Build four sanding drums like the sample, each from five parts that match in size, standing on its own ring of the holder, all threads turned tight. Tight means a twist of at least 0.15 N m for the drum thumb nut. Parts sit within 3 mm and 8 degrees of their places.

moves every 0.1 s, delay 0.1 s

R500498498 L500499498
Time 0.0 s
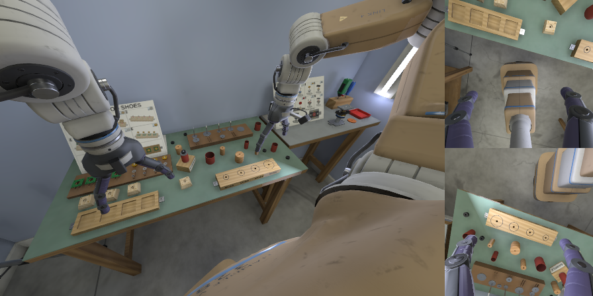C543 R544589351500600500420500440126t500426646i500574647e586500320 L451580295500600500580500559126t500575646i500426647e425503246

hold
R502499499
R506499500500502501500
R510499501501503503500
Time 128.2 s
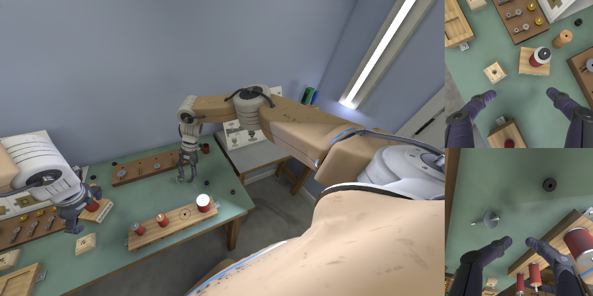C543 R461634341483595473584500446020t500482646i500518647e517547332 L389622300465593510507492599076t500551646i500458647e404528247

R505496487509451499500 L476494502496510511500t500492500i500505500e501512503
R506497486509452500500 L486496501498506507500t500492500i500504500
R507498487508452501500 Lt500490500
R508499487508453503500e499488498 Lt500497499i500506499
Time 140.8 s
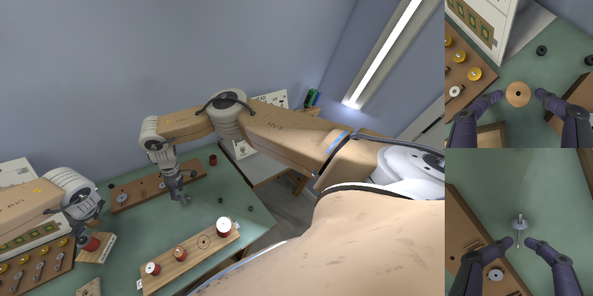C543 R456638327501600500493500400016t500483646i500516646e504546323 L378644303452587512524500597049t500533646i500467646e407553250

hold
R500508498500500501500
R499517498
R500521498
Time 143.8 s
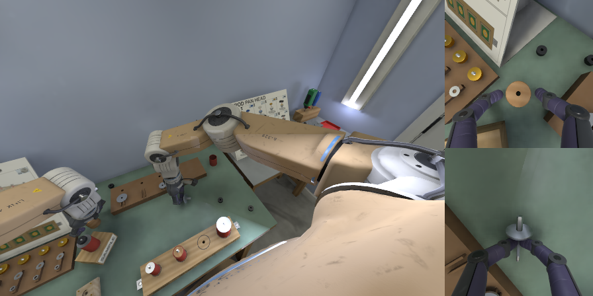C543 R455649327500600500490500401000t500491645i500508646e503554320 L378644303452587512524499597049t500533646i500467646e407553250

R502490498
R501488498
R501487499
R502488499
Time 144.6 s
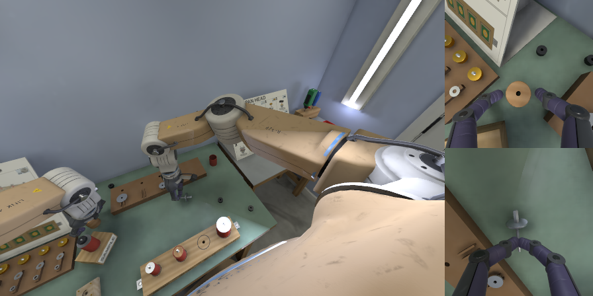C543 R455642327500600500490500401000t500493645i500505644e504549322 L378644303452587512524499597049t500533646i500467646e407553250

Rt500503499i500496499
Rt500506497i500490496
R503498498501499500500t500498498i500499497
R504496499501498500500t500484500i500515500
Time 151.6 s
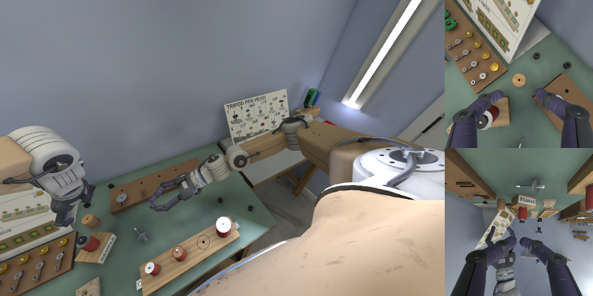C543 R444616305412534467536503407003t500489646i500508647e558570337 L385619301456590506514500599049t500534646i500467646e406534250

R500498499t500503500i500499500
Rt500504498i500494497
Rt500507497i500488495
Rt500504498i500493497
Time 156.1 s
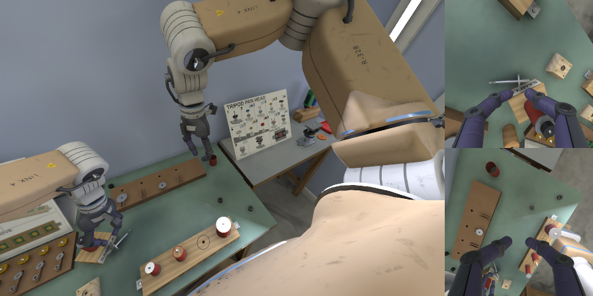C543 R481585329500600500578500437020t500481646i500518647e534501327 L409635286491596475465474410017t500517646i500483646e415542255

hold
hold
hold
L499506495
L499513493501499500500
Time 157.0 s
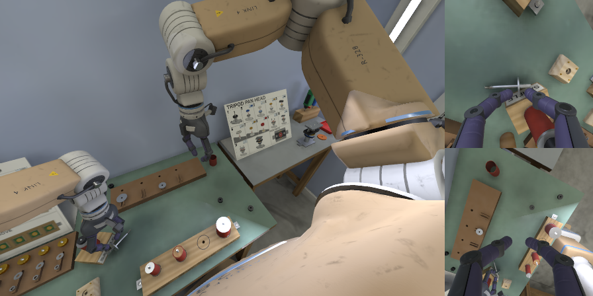C543 R481585329500600500578500437020t500481646i500518647e534501327 L408641284491597476466474410017t500517646i500483646e413546254

L500505496
L500502497
L500500498
hold
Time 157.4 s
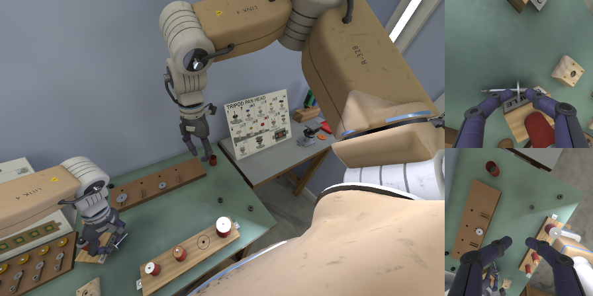C543 R481585329500600500578500437020t500481646i500518647e534501327 L408644283491597476466475409017t500517646i500483646e412548253

hold
L500499497t500495500i500505500
L500500497
Lt500495500
Lt500495500i500505500
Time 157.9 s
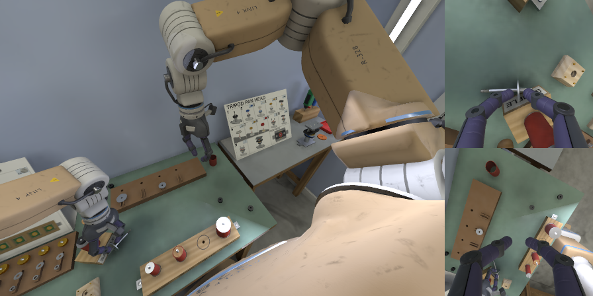C543 R481585329500600500578500437020t500481646i500518647e534501327 L408645283491597476466475409014t500515646i500484647e412548253

Lt500495500i500505500
Lt500495500i500505500
Lt500495500i500505500
Lt500499500i500501500
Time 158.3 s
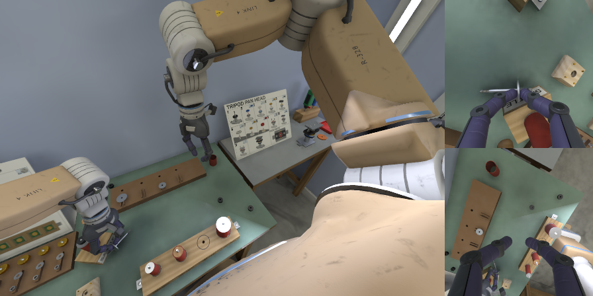C543 R481585329500600500578500437020t500481646i500518647e534501327 L408645283491597476466475409001t500509646i500491647e412548253

Lt500494497i500509496
Lt500489494i500517491
Lt500485492i500522488
hold
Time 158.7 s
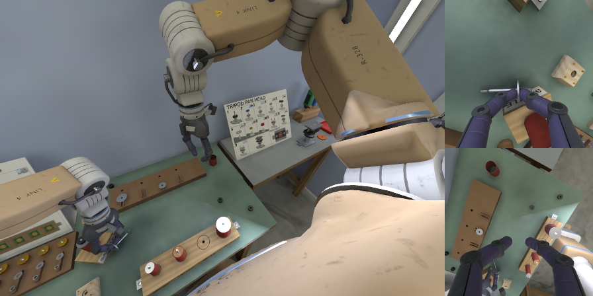C543 R481585329500600500578500437020t500481646i500518647e534501327 L408645283491597476466475409000t500507646i500492646e412548253

L500498498i500522489
L501496498
L501493499
L502489500
L503485500
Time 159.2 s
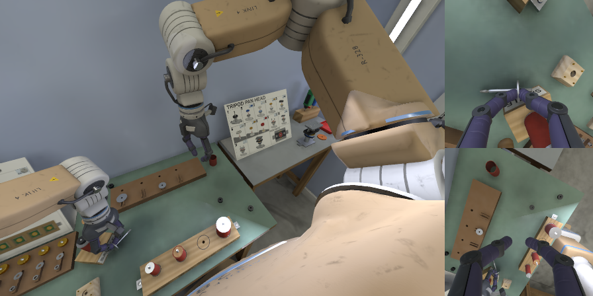C543 R481585329500600500578500437020t500481646i500518647e534501327 L408644283491597476466475409000t500506645i500493646e412548253

L504483501
L504483501
L502488500
L501495498
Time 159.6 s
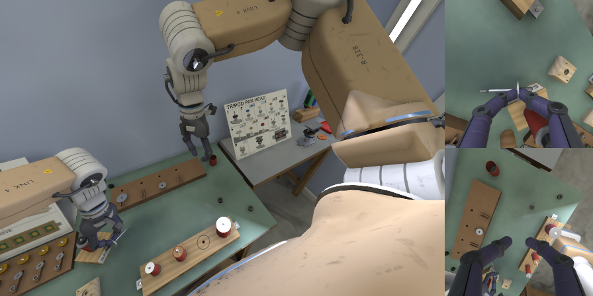C543 R481585329500600500578500437020t500481646i500518647e534501327 L409637285491597477466475409000t500506645i500493646e412543253

hold
hold
L501490499500501501500
L503481501499502501500
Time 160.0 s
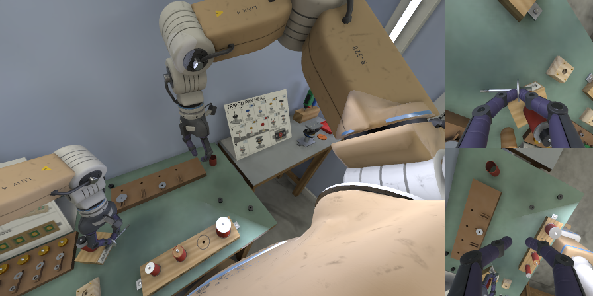C543 R481585329500600500578500437020t500481646i500518647e534501327 L410636285491597476466475409000t500506645i500493646e413543254

L506475501e508484504
L509473501e506476502
L511472500502500498500e500473497
L514472499504501496500e493473493
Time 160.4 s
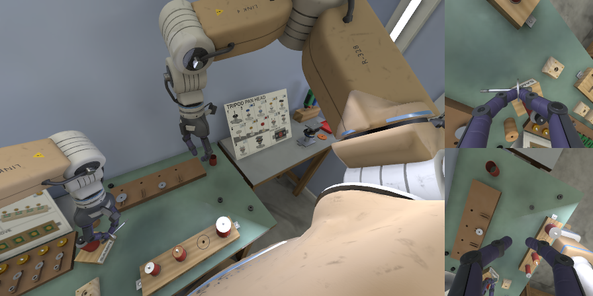C543 R481585329500600500578500437020t500481646i500518647e534500327 L412627286490597476465474410000t500506645i500493646e415535254

L517476500509502492500
L519482503515503487500
R498499497 L519488505519504483500
R496499495 L519493506522504481500
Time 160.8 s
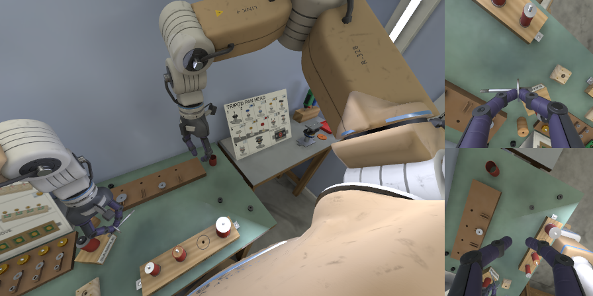C543 R481585329500600500578500437020t500481646i500518647e534501327 L421617288504600494459496409000t500506645i500493646e404525247

R493499492 L520496506524504481500
R491500489 L520496507525505481500
R488500487 L520496507525504482500
R485500485 L520497507525504483500
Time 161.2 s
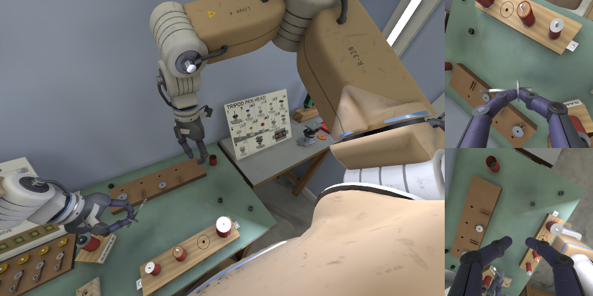C543 R478586326500600500578500437020t500481646i500518647e532501326 L430615293531591527457538418000t500506645i500493646e385531231

R483500483 L521498508526504483500
R483501483 L520499508526503483500
R483501483 L520499508526502483500
R483501483 L520499508527502484500
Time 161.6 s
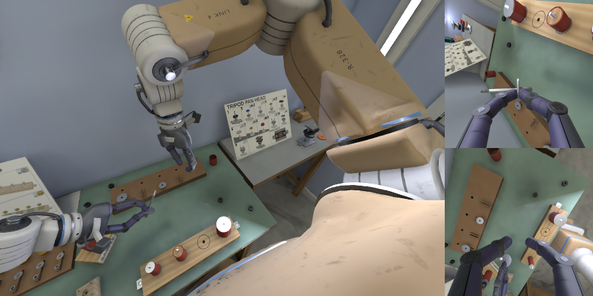C543 R470586319500600500578500437020t500481646i500518647e524502323 L440613297553565554468575442000t500506645i500493646e375547216

R484501484 L521500508528502484500
R486500485 L520501508527501485500
R487500486 L520501509526500486500e517546495
R488500488 L518500508523499488500
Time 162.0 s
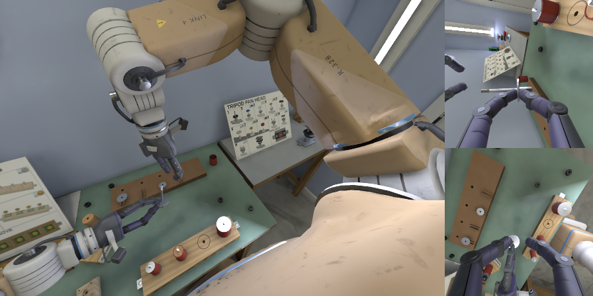C543 R462587312500600500578500437020t500481646i500518647e516503318 L449612302566526571487596476000t500506645i500493646e377568207

R492500491 L514501505518499491500
R496500494 L510501502512499494500
R499500497 L506500501506499497500
R501499499
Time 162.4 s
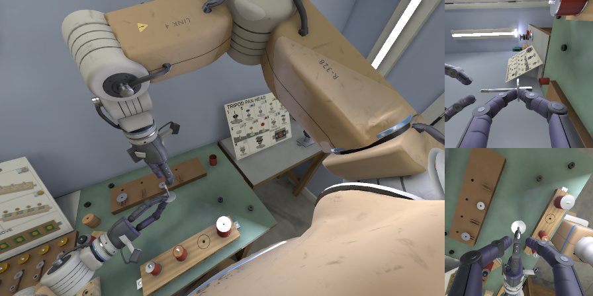C543 R458587309500600500578500437020t500481646i500518647e512503315 L454611304567501574499600499000t500506645i500493646e384581207

L502500500
hold
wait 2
R503499500 L502499500
R503499501 L502499501
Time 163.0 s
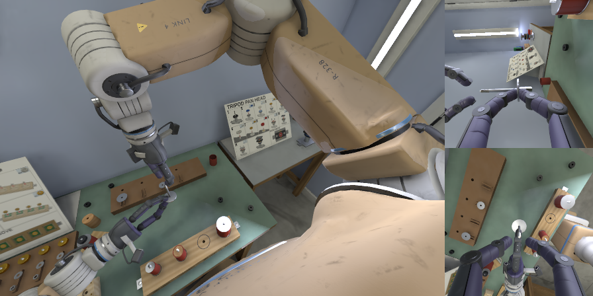C543 R458587309500600500578500437020t500481646i500518647e511503315 L454611304567501575499600499000t500506645i500493646e385583207

L502499501
hold
hold
R501507498
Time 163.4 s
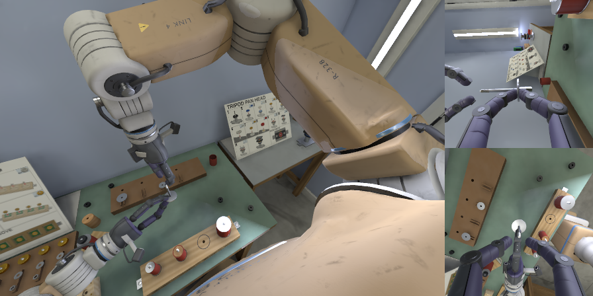C543 R458587309500600500578500437020t500481646i500518647e512503315 L454612305567501575499600499000t500506645i500493646e385583208

R501516496
R500519497
R501518499
R502515499
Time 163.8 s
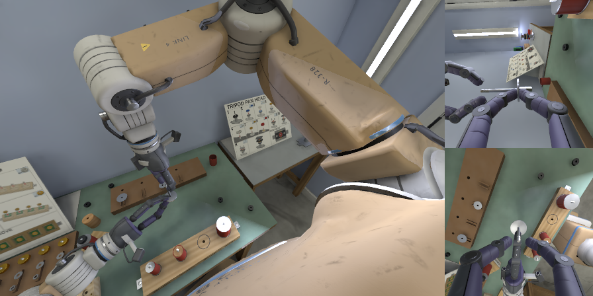C543 R458594308500600500578500437020t500481646i500518647e510507317 L454612305567501575499600499000t500506645i500493646e385583208

R502510499
R502505499
Li500522488
hold
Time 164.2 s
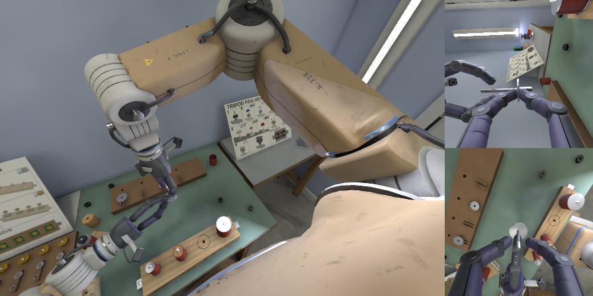C543 R458599308500600500578500437020t500481646i500518647e509510318 L454612305567501575499600499000t500506645i500493646e385583208

hold
Rt500505500i500495500
R501498500
Rt500505500i500495500
Rt500505500i500495500
Rt500505500i500495500
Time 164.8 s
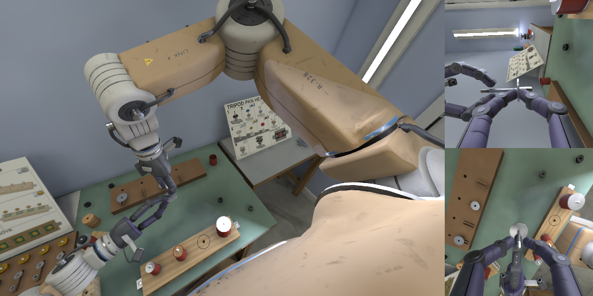C543 R458598308500600500578500437012t500486646i500514647e509510318 L454612305567501575499600499000t500506645i500493646e385583208

Rt500505500i500495500
Rt500505500i500494500
Rt500502499i500497499
Rt500505497i500492496
Rt500508495i500487493
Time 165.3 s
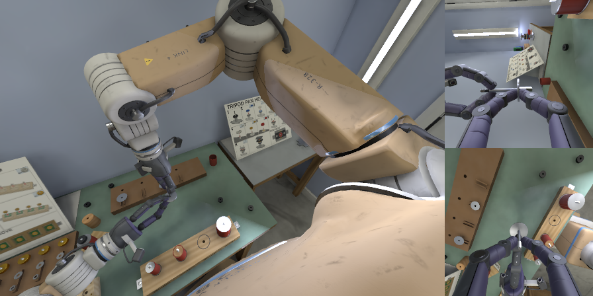C543 R458598308500600500578500437003t500491647i500510648e509510318 L454612305567501575499600499000t500506645i500493646e385583208

Rt500509496
Ri500487494
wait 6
Lt500493497i500512494
L501499500500499500500t500501500i500501500
Lt500502500i500498500
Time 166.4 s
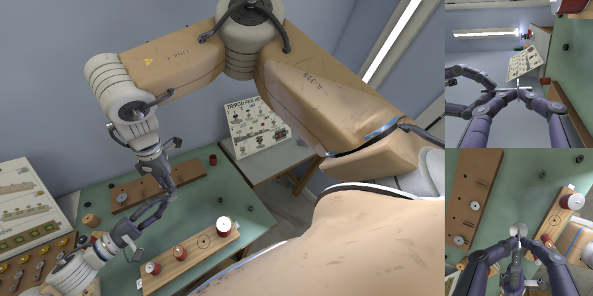C543 R458598308500600500578500437001t500491646i500509646e509510318 L454612305567501575499600499000t500506645i500493646e385583208

L502498499500500500500t500504500i500496500
Lt500510500i500490500
L500499499t500524499i500477499
L495499493t500523500i500478500
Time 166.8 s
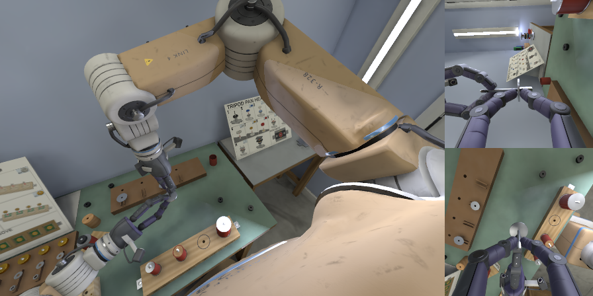C543 R458598308500600500578500437001t500491646i500509646e509510318 L454611305566501575500600499003t500510646i500490647e385583208

L490498486t500516500i500484500
L486498482500501500500t500505500
L485498482499501502500
L484498486492503508500
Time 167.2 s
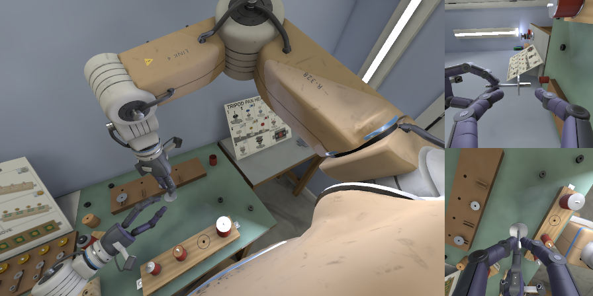C543 R458598308500600500578500437001t500491646i500509646e509510318 L450611300566501575500600499049t500534646i500468647e382581203

L484498491484506515500
L482498495477509523500e478440514
R503500499 L480499496472511529500e485431528
R509503494499497500500e503499502 L479499496471511533500e498429541
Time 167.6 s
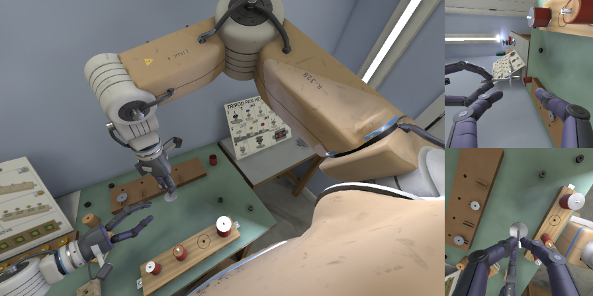C543 R458598309500600500578500437001t500491646i500509646e509510318 L444612295569523569483597484049t500533646i500467647e374565202

R516507488499494500500 L479499496471511535500e512432553
R523511481500492501500 L479499497472511538500e529433563
R527515477500490501500 L479500497474511539500e545439566
R530517475500488500500 L477500498477514540500
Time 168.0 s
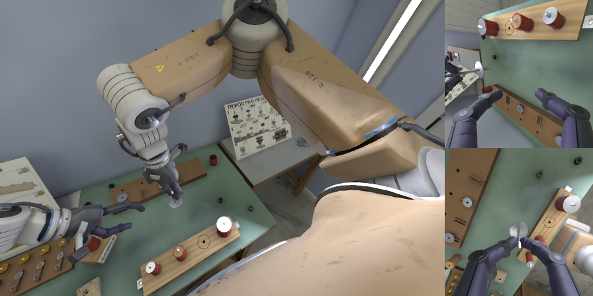C543 R462601305500600500581500442001t500491646i500509646e512510320 L434614293553576538438565456050t500533646i500467647e378537222

R530517474500488500500 L476500499481520537500
R527518475499489500500 L473501502489529528500
R525521477499491499500 L470501505495538519500
R520524480500494499500 L468502507498544511500
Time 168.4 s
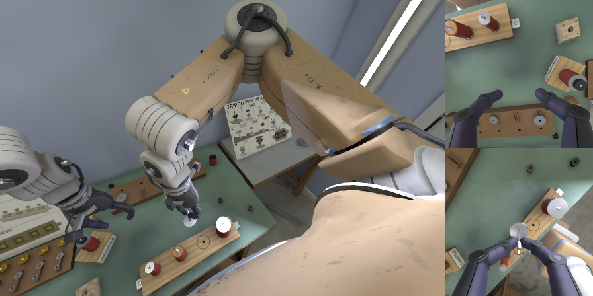C543 R474609294499600500590501457001t500491646i500509646e512513322 L422616291508600503406509466050t500533646i500467647e400521243

R517526484500496500500 L467502508499546507500e505505505
R512522489 L468502508499545505500e498512503
R508516492 L470503508497545505500e499515504
R505508496 L470503507497546506500e499517505
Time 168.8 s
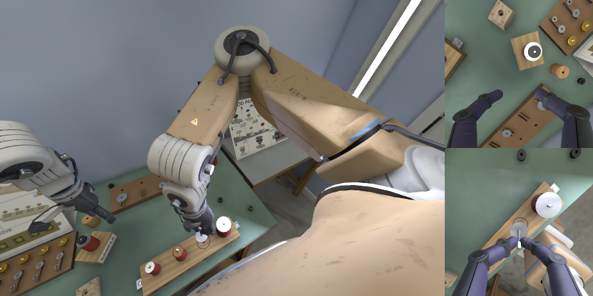C543 R483620286500600500594500465001t500491646i500509646e508521323 L407617295494600501405494531050t500533646i500467647e403522246

L469502507497546506500e498518504
L469502507496545505500e502518506
L470503507494545505500e507516508
R500499499 L471504508494545506500e509517509
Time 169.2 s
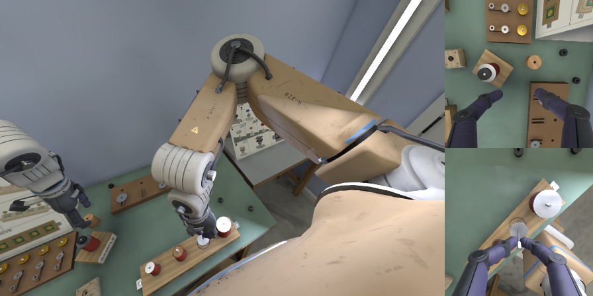C543 R484624285500600500594500465001t500491646i500509646e507523323 L391619299487599502454493588050t500533646i500467647e403528247

L472506508495544506500e507522508
L479518504496540505500e501525504
L487529502498534504500e497527501
L494528500500524503500e495524497
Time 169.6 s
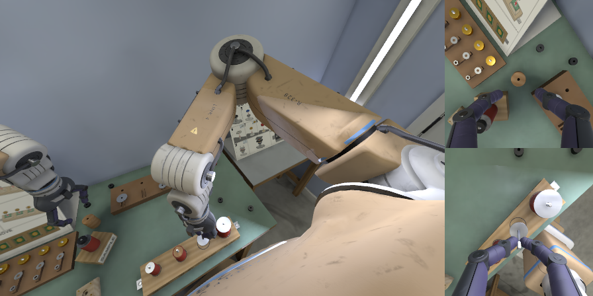C543 R484624285500600500594500465001t500491646i500509646e507523322 L379624302482598504517499599050t500533646i500467647e404537249

R501498499 L499521499501514501500e496518498
L501512498e499512501
L502502498
hold
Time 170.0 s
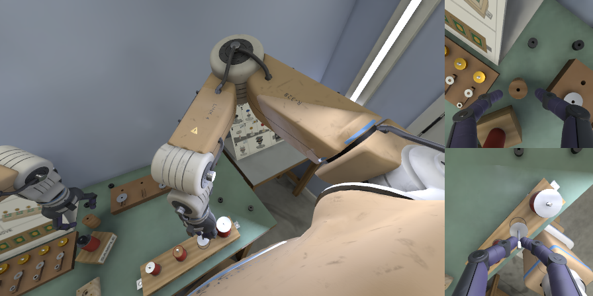C543 R484624285500600500594500465001t500491646i500509646e507523322 L377634303482598508540500592050t500533646i500467647e403544248

L502498498500500500500
hold
hold
hold
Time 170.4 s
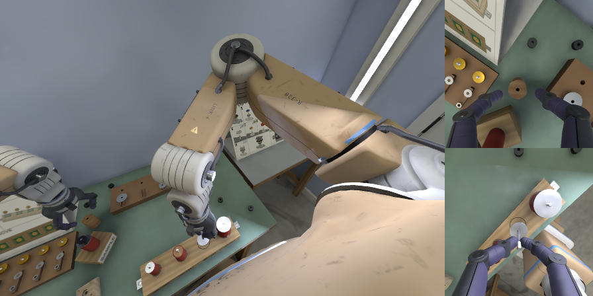C543 R484624285500600499594500465001t500491646i500509646e507523322 L377634303482598508540500592050t500533646i500467647e402544248

hold
L501498497
R500499499 L501498496
hold
hold
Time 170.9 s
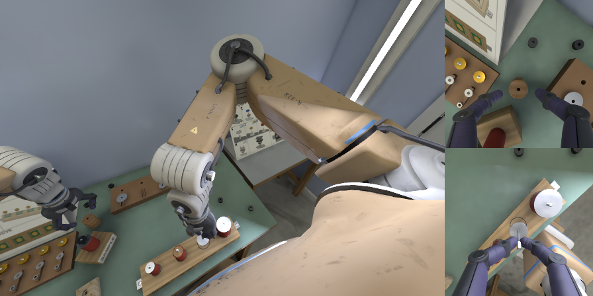C543 R484624285500600499594500465001t500491646i500509646e507523322 L377634303481598508540500592050t500533646i500467647e402544248

hold
R500500499502499499500 L501506498500501501500
R500503498503499499500 L501513498
R500505498502502499500 L501516498
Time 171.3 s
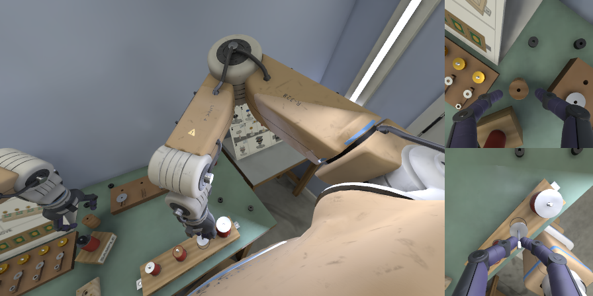C543 R483624285501600501594500466001t500491646i500509646e506523321 L377636303481598508541501591050t500533646i500467647e402544248

R500506499501504499500 L501515498
R501505500 L502512498
R502504499 L502508498
R501503499500496501500
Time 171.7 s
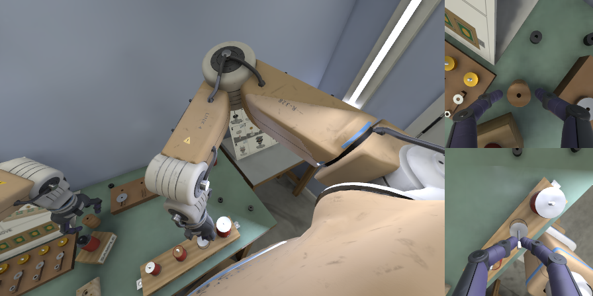C543 R483627285502600502593499462001t500491646i500509646e504526320 L377643303481598508541500591050t500533646i500467647e404550249

R501503499500493501500
R501501499500495500500
hold
hold
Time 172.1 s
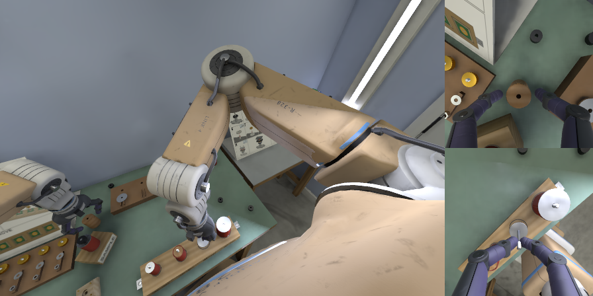C543 R483629285501600502595500468001t500491646i500509646e504527320 L377644303481598508541500591050t500533646i500467647e404551249

hold
R501501500 L501499498t500496500i500505500
R501504500500502500500
R501506499500503500500 Lt500496500i500505500
R501506499 Lt500496500i500505500
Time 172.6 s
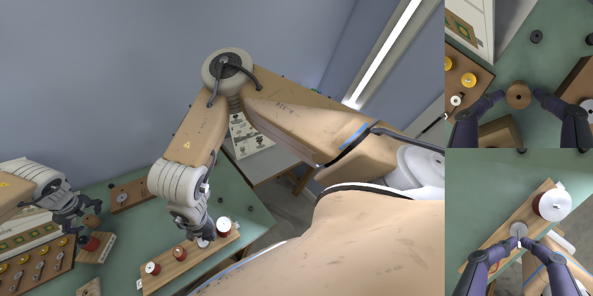C543 R483630285501600502594499467001t500491646i500509646e503528320 L377644303481598508541500591043t500530646i500471647e405551249

R501505499e498502498 Lt500496500i500505500
R501504499e499502499 Lt500496500i500505500
R501503499 Lt500496500i500505500
R501503499500501500500 Lt500500501i500501500
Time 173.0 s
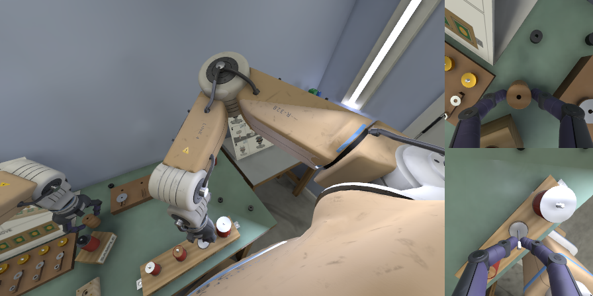C543 R483633285501600502594499466001t500491646i500509646e502529320 L377644303481598508541500591035t500526646i500475647e405551249

Lt500497499i500506498
Rt500509496i500489495 Lt500494498i500511497
Lt500491497i500514496
Li500512496
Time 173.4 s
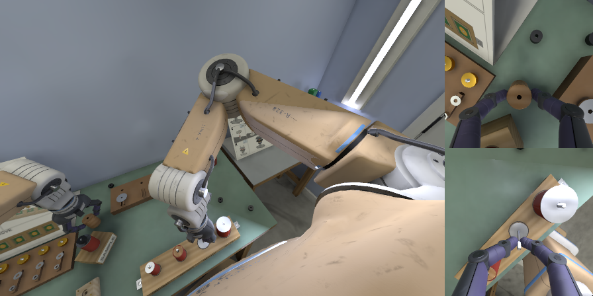C543 R483633285501600502594499465001t500491646i500509646e502530320 L377644303481598508541500591032t500525646i500476646e405551249

Rt500507497i500491496 L502497498t500491497i500513496
Rt500502499i500497499 L502488498
R502499499500499500500t500499500i500501500 L502476497t500491498
Rt500496500i500503500 L501465497
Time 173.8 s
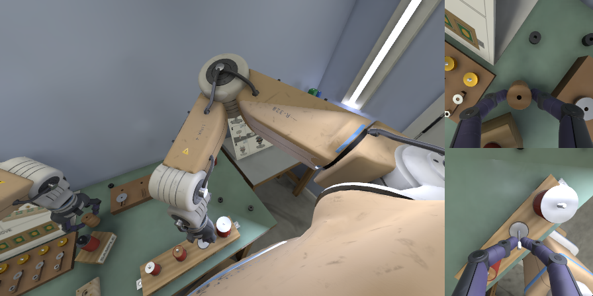C543 R483633285501600502594499466002t500491646i500509646e502530320 L377640303481598508541500591032t500525645i500477646e404549249

R501497499t500495500i500505500 L501460497
R501489499t500483500i500517500 L501465498
R501478499t500478500i500522500 L502476498
R501466501501501500500t500482500 L501487498
